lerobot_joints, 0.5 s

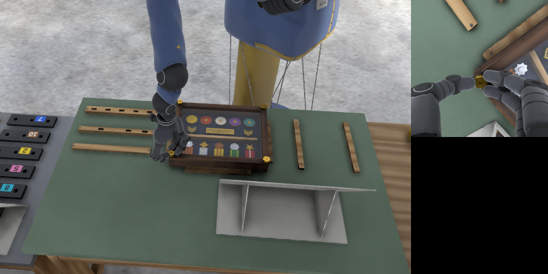R joints 34 134 -80 111 -45 21 -9, 130 -900 65, 0 0 -100, 3 100 0, 13, tips 0 -19 158, 15 15 159, -15 18 161. Torso joints 631. Base. Camera 735 -1365 1094, -43 46 -78, 72 69 1
{"j1.pos": 34.1, "j2.pos": 134.0, "j3.pos": -80.2, "j4.pos": 110.9, "j5.pos": -44.7, "j6.pos": 21.1, "j7.pos": -9.2, "grip.pos": 8, "thumb_x.pos": 0.0, "thumb_y.pos": -18.7, "thumb_z.pos": 157.9, "index_x.pos": 15.2, "index_y.pos": 15.4, "index_z.pos": 159.5, "middle_x.pos": -15.2, "middle_y.pos": 17.7, "middle_z.pos": 160.5, "t1.pos": 631.1, "forward.pos": 0.0, "left.pos": 0.0, "turn_left.pos": 0.0}

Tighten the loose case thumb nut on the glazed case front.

{"j1.pos": 42.6, "j2.pos": 133.1, "j3.pos": -80.4, "j4.pos": 110.6, "j5.pos": -53.1, "j6.pos": 18.6, "j7.pos": 44.6, "grip.pos": 0, "thumb_x.pos": 0.0, "thumb_y.pos": -14.3, "thumb_z.pos": 156.2, "index_x.pos": 15.2, "index_y.pos": 10.6, "index_z.pos": 157.2, "middle_x.pos": -15.2, "middle_y.pos": 12.9, "middle_z.pos": 158.5, "t1.pos": 630.9, "forward.pos": -0.1, "left.pos": 0.0, "turn_left.pos": 0.0}
